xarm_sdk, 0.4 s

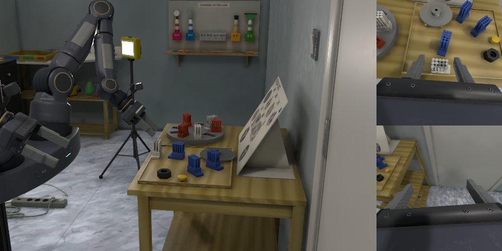R 374 -306 248, 82 27 -50, 31 -95 0, 110. L 393 298 109, 74 9 -67, 12 -99 0, 58. Base. Camera 879 -1098 591, -24 92 -30, 97 25 0
right.set_servo_cartesian([374.1, -305.8, 247.7, -179.5, -59.8, 17.7])
right.set_gripper_position(850)
left.set_servo_cartesian([392.8, 298.5, 109.1, -180.0, -48.1, 6.7])
left.set_gripper_position(452)
base.move(0.0, 0.0, 0.0)

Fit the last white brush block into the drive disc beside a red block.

right.set_servo_cartesian([374.0, -305.8, 247.8, -179.5, -59.8, 17.7])
left.set_servo_cartesian([395.3, 295.0, 94.1, -180.2, -48.1, 6.5])
base.move(-0.1, 0.1, 0.0)
